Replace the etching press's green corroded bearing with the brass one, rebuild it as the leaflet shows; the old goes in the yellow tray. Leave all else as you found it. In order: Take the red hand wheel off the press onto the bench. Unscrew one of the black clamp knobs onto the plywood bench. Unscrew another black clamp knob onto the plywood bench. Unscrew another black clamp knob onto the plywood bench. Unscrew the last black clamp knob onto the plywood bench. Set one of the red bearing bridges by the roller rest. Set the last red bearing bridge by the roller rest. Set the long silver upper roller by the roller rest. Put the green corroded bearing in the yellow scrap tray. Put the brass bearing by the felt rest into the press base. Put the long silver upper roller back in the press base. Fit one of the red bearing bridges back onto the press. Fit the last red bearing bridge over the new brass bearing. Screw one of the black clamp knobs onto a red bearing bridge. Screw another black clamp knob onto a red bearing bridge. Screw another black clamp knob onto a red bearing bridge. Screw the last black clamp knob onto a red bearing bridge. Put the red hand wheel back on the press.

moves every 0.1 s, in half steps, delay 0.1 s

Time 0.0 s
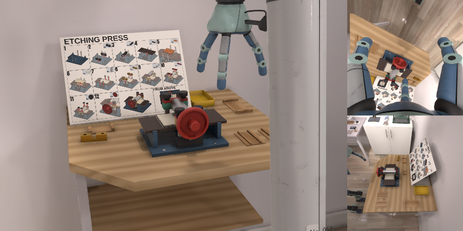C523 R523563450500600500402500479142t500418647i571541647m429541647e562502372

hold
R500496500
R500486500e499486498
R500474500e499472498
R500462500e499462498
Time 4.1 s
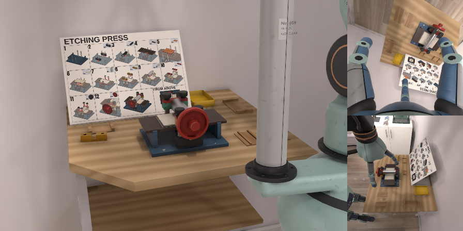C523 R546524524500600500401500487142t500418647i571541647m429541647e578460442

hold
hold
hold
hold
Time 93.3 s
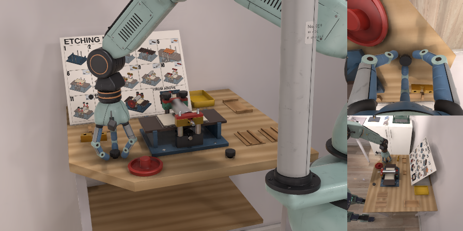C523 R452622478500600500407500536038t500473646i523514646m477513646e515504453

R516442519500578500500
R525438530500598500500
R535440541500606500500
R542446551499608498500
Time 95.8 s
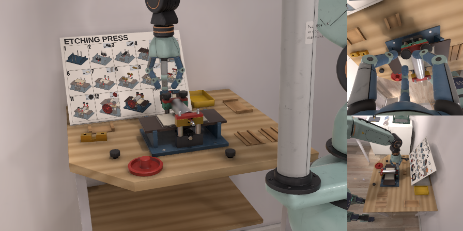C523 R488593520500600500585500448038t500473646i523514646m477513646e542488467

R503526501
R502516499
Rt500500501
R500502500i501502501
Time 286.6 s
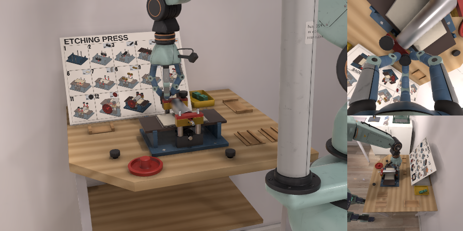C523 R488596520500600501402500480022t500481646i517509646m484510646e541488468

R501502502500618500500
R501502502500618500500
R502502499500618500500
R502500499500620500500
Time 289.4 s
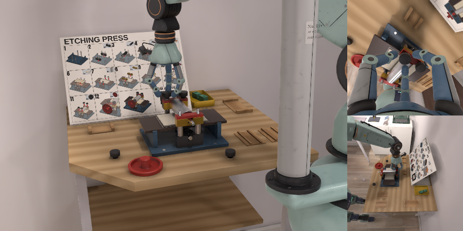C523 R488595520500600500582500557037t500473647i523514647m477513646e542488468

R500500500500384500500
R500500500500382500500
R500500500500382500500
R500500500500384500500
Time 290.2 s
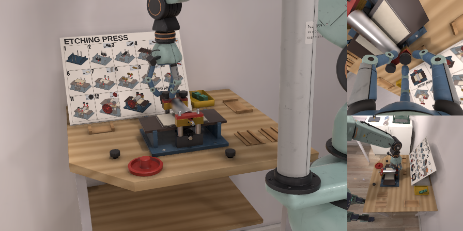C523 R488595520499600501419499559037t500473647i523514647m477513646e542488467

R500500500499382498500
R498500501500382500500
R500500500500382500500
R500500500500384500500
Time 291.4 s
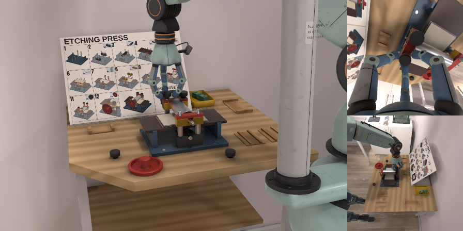C523 R488596521500600500537500407029t500478647i519512647m480512647e541489468

Rt500505498i494496497m507496497
Rt500508497i489494495m511493495
R500500500500500500500t500508497i490494496m510494496
hold
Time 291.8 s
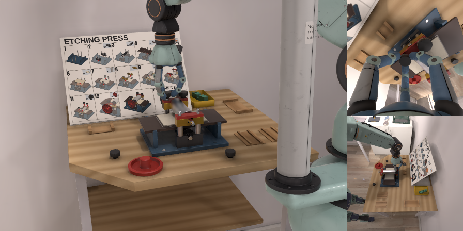C523 R488596521500600500555500416023t500480646i516509646m483510646e541489468

R500500500500508500500m509495496
R500500500500550500500t500508497
R500500500500596500500i491495495
R500500500500614500500i489495495m510493495
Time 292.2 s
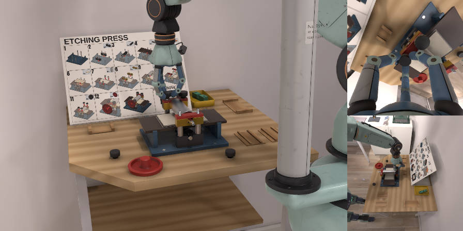C523 R488596521500600500509500400022t500481646i517508646m484511646e541489468

R500500500500616500500t500509496i487495494m511492494
R500500500500618500500t500510496m511491494
R500500500500618500500
R500500500500616500500
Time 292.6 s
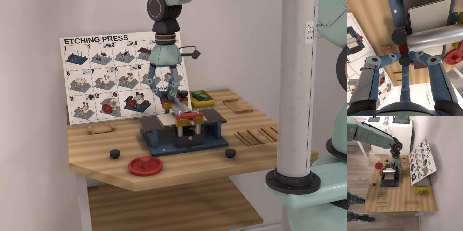C523 R488596521499600500436500423022t500481646i517509646m484511646e541489468

R500500500500616500500t500509496
R500500500499618498500
R498500501499618498500
R498500501500618500500
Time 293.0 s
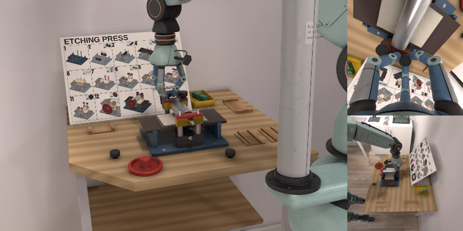C523 R488596520500600500400500502022t500481646i517508646m484511646e541489468

R501500502500618500500
R501500502500618500500i486496494m511491494
R501500502500618500500
R501500502500616500500
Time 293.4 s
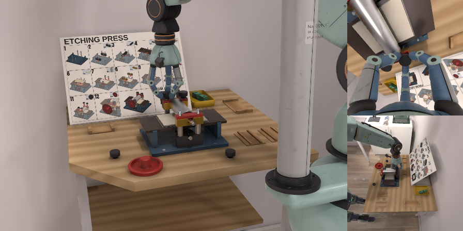C523 R488597520500600500448500586022t500481646i516509646m484510646e541489468

R501500502502618499500
R501500502502620499500
R503500501500618500500
R503500501500616500500
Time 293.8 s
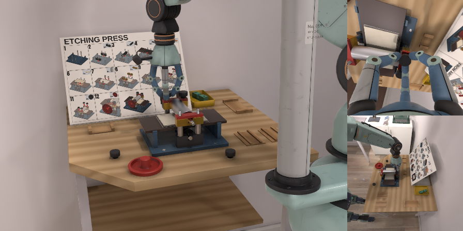C523 R488597521500600500536500593022t500481646i516509646m484510646e541489468

R502500499500618500500
R502500499500618500500
R502500499500618500500i486496494m510490494
R502500499500618500500
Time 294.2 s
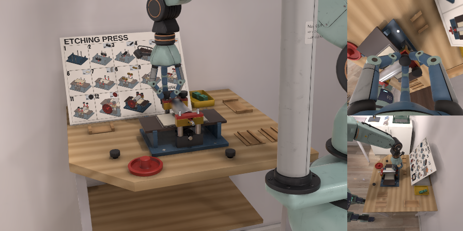C523 R488597521499600500595500530022t500481646i516509646m483510646e541489468

R502500499500616500500t500508497i490497496m508493496
R502500499500616500500t500503499i497499499m503498499
R500500500499610498500t500499500i501500500m500501500
R500500500499568498500t500497500i503502500m498502500
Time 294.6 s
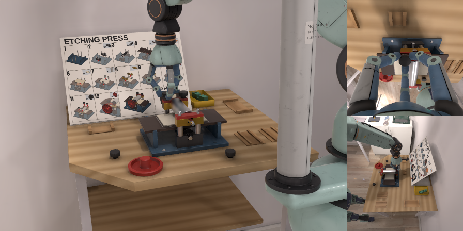C523 R488597521500600500590500456024t500480647i517509646m483510647e541489468

Rt500495500i504503500m496502500
Rt500494500i506505500m494502500
R499500498500500500500t500496500
Ri503502500
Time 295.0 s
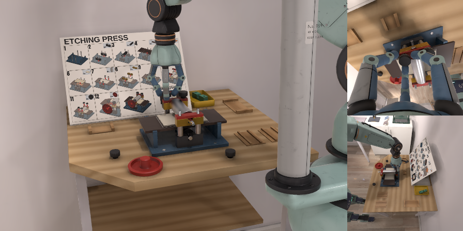C523 R488597520500600500585500447036t500473646i522512646m477513647e541489468

R500500500500492500500m499501500
R501496502500450500500i502502501
R501492502500406500500
R500494500500388500500i500501500
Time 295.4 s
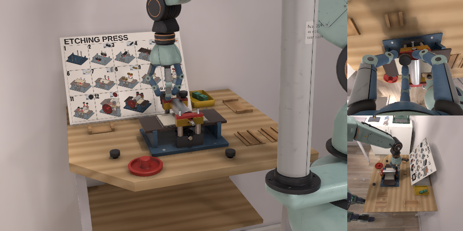C523 R488596521500600500600500492038t500473646i524514647m477514647e541489468

R499498498500384500500
R500500500500382500500
R500500500498382501500
R502502499498382501500
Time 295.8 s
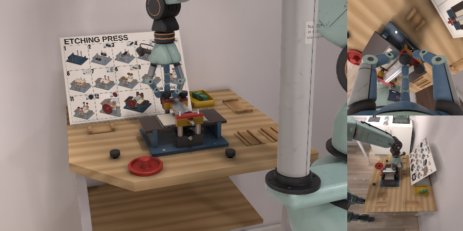C523 R488596520500600500568500574038t500473646i523514646m477514647e541488468

R500502500500384500500
R500500500500382500500
R500500500500380500500
R501500502498384501500
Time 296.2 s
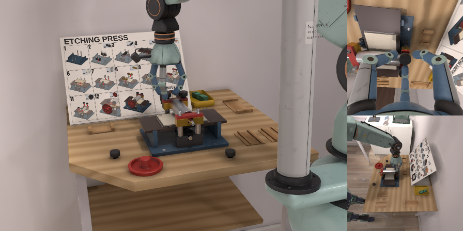C523 R488596520500600500484500599038t500473646i523514646m477514646e541488468

R500500500498382501500
R500500500500382500500
R500500500500382500500
R500500500500382500500
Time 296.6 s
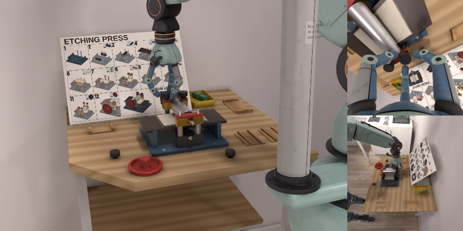C523 R488596521500600500413500550038t500473646i523514646m477514646e541488468

R500500500500382500500
R500500500500382500500
R500500500500382500500
R500500500500382500500
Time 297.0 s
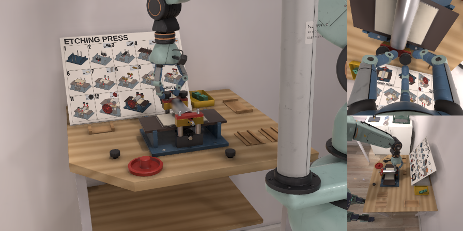C523 R488596521500600500404500473038t500473646i523514646m477514646e541488468

R500500500500382500500
R500500500500384500500
R500500500500382500500
R500502500500382500500
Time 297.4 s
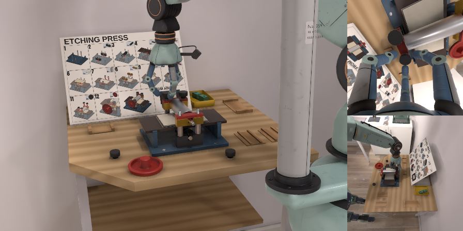C523 R488596521500600500472500404038t500473646i523514646m477514646e541488468

R500504500500382500500t500505500i497497500m504498500
R500504500500382500500
R500504500500390500500t500505500i497498500m504497500
R500502500500434500500t500504500i496498500m504497500
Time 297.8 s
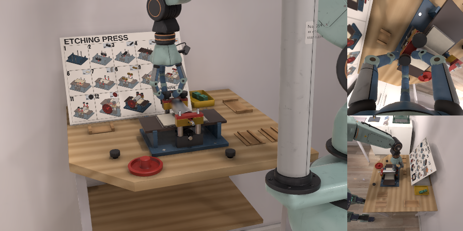C523 R488597521500600500551500414029t500478647i520511646m481511646e541489468

R500500500500478500500i496498500
R500500500t500501499i499499499m502499499
Rt500504498i496498498m506497497
R500500500500508500500
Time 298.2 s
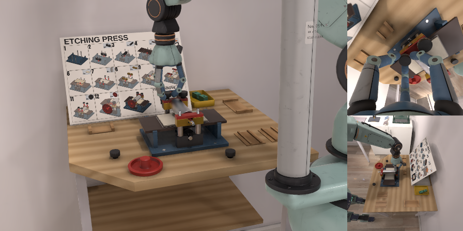C523 R488597521500600500555500416025t500480646i518510646m482510646e541489468

R500500500500550500500t500505498i496498498m506497497
R500500500500594500500t500506498i495497498m507496497
R502500499500614500500t500507498i493497497m508494497
R502500499500618500500t500507497i491496496m509493496
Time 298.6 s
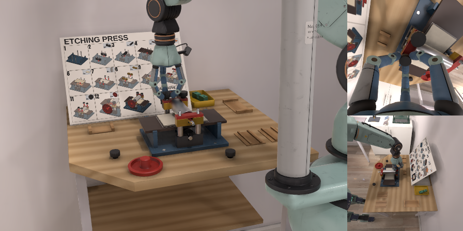C523 R488597521500600500487500401023t500481646i517509645m483510646e541489468

R500500500500618500500t500508497i490496496m510493495
R500500500500618500500t500509496i489495495m511492494
R500500500500618500500t500510496i489494495m512492494
R500500500499616498500
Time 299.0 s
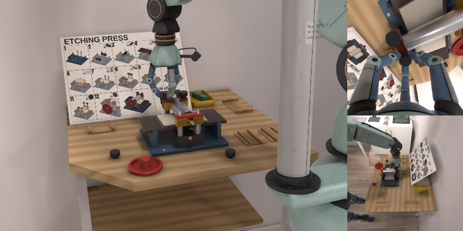C523 R488597521499600500420500440022t500481646i517509645m483510646e541489468

R500498500499618498500
R500500500500620500500
R500500500500618500500
R500498500500618500500
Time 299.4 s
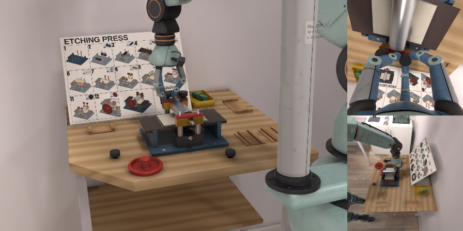C523 R488597521500600500406500535022t500481646i517509645m484510646e541489468

R500500500500618500500
R500500500500618500500
R500500500500618500500
R500500500500618500500i488495494m510492494
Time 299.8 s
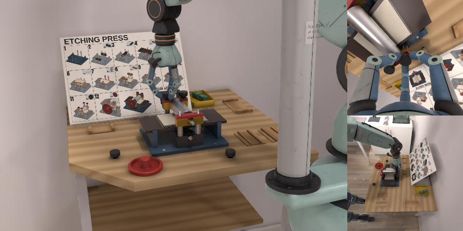C523 R488597521500600500459500591022t500481646i517509645m484510646e541489468

R500500500500616500500
R500500500502620499500
R500500500502618499500
R500500500500618500500
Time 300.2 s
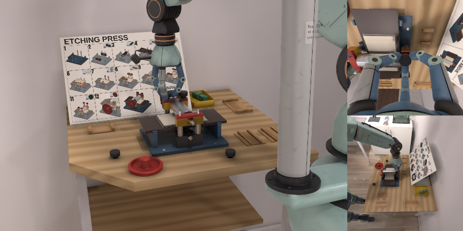C523 R488597520500600500556500583022t500481646i517509645m484509646e541489468

R501500502500616500500
R501500502500618500500
R500500500500620500500
R500500500502618499500t500507497i491496496m508495496
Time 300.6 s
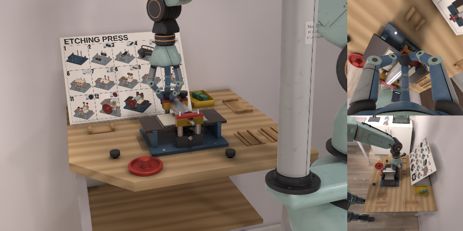C523 R488597520500600500598501520022t500481646i517509645m483509646e541489468

R500500500502618499500t500502499i497499499m503498499
R500500500500608500500t500499500i501500500m499500500
R501500502500568500500t500497500i503501500m497501500
Rt500495500i504503500m496502500
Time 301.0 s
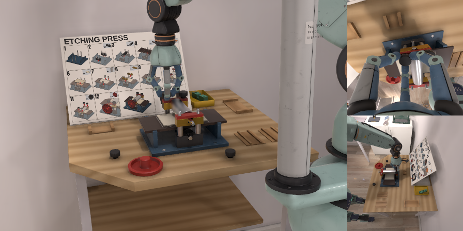C523 R488597521500600500585501447027t500478646i519510645m481511646e541489468

R500500500t500494500i505504501m495503500
hold
R502498499500492500500
R502496499500450500500i503502501
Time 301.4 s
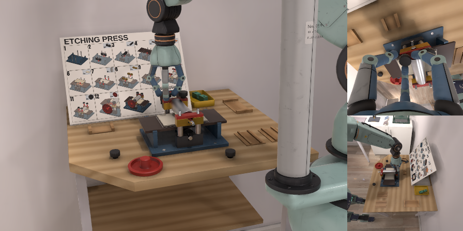C523 R488597521500600500589501454037t500473646i522512646m477513646e541489468

R500494500500406500500i503502501
R500496500500386500500i501501500
R500498500500382500500
R500500500500384500500
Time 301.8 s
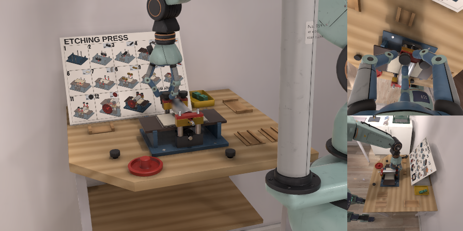C523 R488596521500600501597500526038t500473646i524514646m477513646e541488468

R500500500500382500500
R500500500500382500500
R500500500500382500500
R500500500500382500500
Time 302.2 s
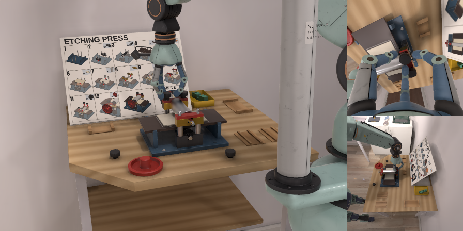C523 R488596520500600501539499592038t500473646i524514646m477512646e541488468

R500500500499384498500
R501502502499382498500m499502501
R498500501498382501500
R500500500498382501500
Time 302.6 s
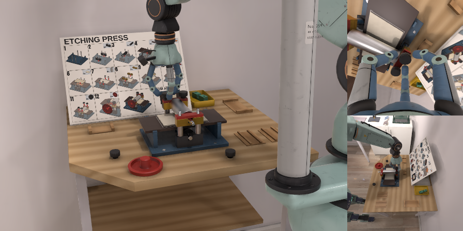C523 R488596521500600500453500588038t500473646i524514646m476514647e541488468

R500500500500382500500
R500500500500382500500
R500500500500382500500
R500500500500382500500
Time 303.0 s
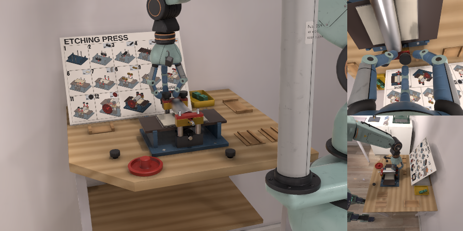C523 R488596521500600500402500518039t500473646i524514646m476514647e541488468

R500500500500382500500
R500500500500382500500
R500500500500382500500
R500500500500382500500
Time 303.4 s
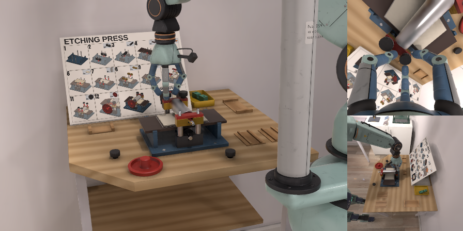C523 R488596521500600500425500434039t500473646i524514646m476514647e541488468

R500500500500384500500
R500502500500382500500
R500504500500382500500t500505500i497498500m505497500
R500504500500384500500
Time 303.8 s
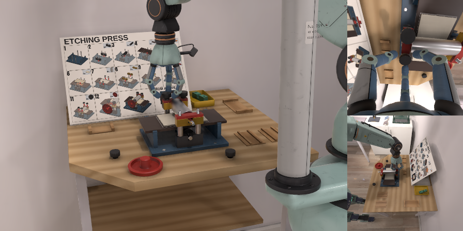C523 R488596521500600500516500401035t500475646i523513646m478513647e541489468

R500504500500392500500t500505500i497498500
R500502500500432500500t500505500i496498500m504498500
Rt500503500m503498500
Ri497497501
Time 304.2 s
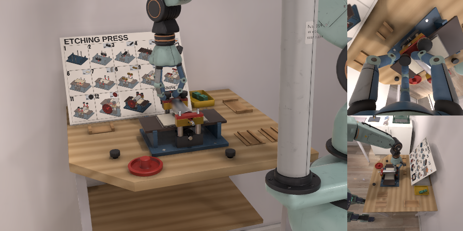C523 R488597521500600500555500416026t500480647i518511646m482511647e541489468

Rt500502499i498499499m504498498
R500500500500508500500t500505498i496497498m507496497
R500502500500550500500i495497497m507496496
R500500500500594500500t500506497i494497497m508495496
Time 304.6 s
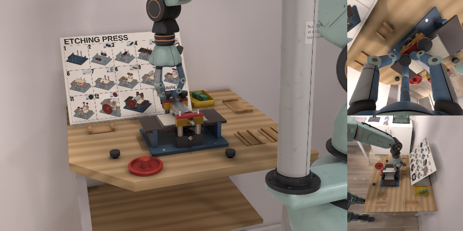C523 R488597520500600500540500408024t500481646i518510646m483511646e541489468

R500500500500614500500t500507497i493497496m508493495
R501500502500618500500t500508497i492496496m509492495
R500500500500618500500t500509496i490495495m510491494
R500500500500618500500t500509496i489494495m512491494
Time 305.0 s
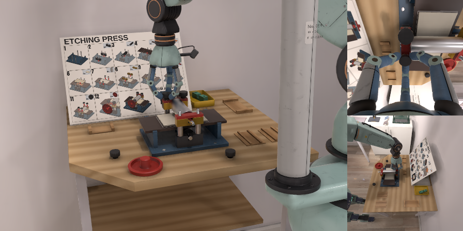C523 R488597521500600500455500411022t500481646i517510645m484511646e541489468

R500500500500618500500
R500498500500616500500m511491494
R502498499499618498500i489495495m511490494
R502500499499618498500
